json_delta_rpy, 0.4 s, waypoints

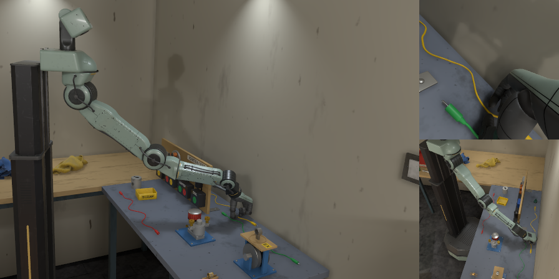R 813 -13 -3, -1 0 -100, 83 55 -1, 5, tips 22 39 128, 24 74 130, 8 52 88, -13 49 79. Base. Camera 300 -1745 830, 19 95 -24, 98 -18 7

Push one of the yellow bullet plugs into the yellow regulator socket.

{"arm": {"position": {"x": -1.2, "y": -1.3, "z": -0.4}, "rotation": {"roll": -0.2, "pitch": -0.5, "yaw": -0.2}, "grip": 0.04, "thumb": {"thumb_x": 0.0, "thumb_y": -0.2, "thumb_z": 1.1}, "index": {"index_x": 0.3, "index_y": 0.4, "index_z": 0.6}, "middle": {"middle_x": 0.1, "middle_y": 0.1, "middle_z": 0.0}, "ring": {"ring_x": 0.0, "ring_y": 0.0, "ring_z": 1.5}}, "base": {"forward": 0.3, "left": 0.0, "turn_left": -0.1}}
